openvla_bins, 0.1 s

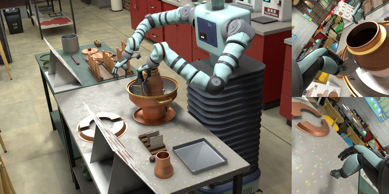R -145 -120 2094, 7 90 43, -92 23 -32, 43, tips 13 11 105, 17 67 106, 4 68 105. L -5 -71 1749, 5 89 44, 92 13 -36, 0, tips 13 -35 104, 18 -44 105, 3 -44 105. Base. Camera 1687, -7 -90 -44

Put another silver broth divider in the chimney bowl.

128 128 128 128 128 128 136 128 128 128 128 128 128 128 128 128 129 129 128 132 129 132 0 128 128 128 128 128 128 128 128 128 128 128 128
